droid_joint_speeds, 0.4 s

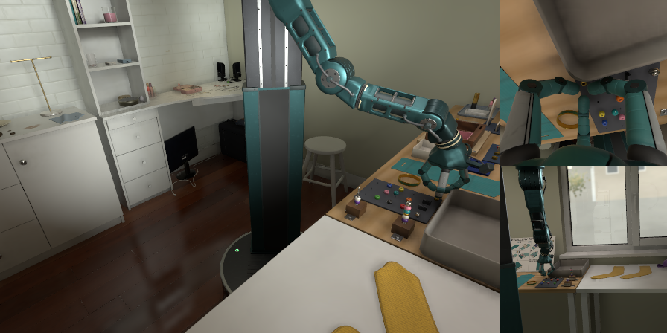R joints -62 28 51 25 -45 139, 285 460 30, 0 0 -100, 0 -100 0, 15, tips 0 -16 136, 14 8 137, -14 8 137. Torso joints 777. Base. Camera 1019 -12 501, -89 -7 -45, -6 100 -5

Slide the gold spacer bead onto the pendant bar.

[0.00, 0.11, -0.39, 0.15, 0.26, -0.20, 0.90, 0.000, 0.000, 0.000, 0.000, 0.000, 0.000, 0.000, 0.000, 0.000, 0.000, 0.000, 0.000, 0.000]
